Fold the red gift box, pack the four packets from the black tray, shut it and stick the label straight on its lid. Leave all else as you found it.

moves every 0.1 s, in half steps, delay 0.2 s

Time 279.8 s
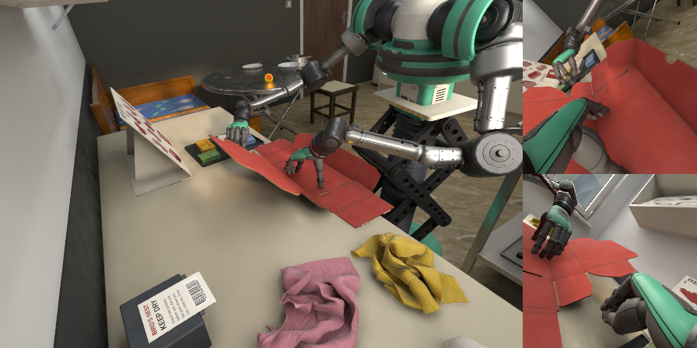C532 R471615473493578437492437423000t514539624i521548625m504550624r488551622l472553610e548571547 L526621431497600501557502418096t515511623i521396625m504394625r487393622l472396602e617582382

R541504460500492500500
R549502478504484500500
R554500500509474500500 Lm501505502
R558500514513466500500
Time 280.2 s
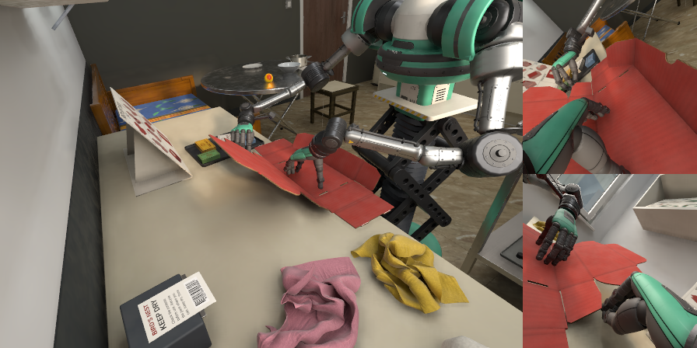C532 R477615467496578437495437423000t514539624i521548625m504550624r488551622l472553610e549572547 L526621431497600501557502418096t515511623i521396625m504394625r487393622l472396602e617582382

R565506518516456499500
R562502516513452502500i501503500 Lm499502502
R554496517510452503500t501503499 Lm499502502
R557500516510458503500
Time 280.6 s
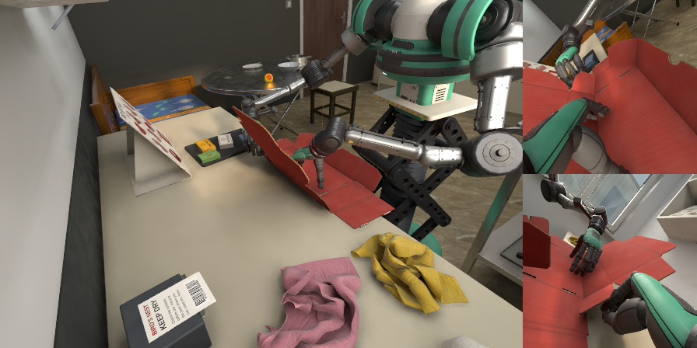C532 R490615470510583445516444419000t514539624i521548625m504550624r488551622l472553610e549571551 L527621431497600501556503417096t515511623i521396625m506395625r487393622l472395602e617582383

R558500514508466502500 Lm498502502
R561502509506474501500e508498524 Lm498501502
R561500500503486499500e515502532 Lt501497501
R558502487 Lm498501501
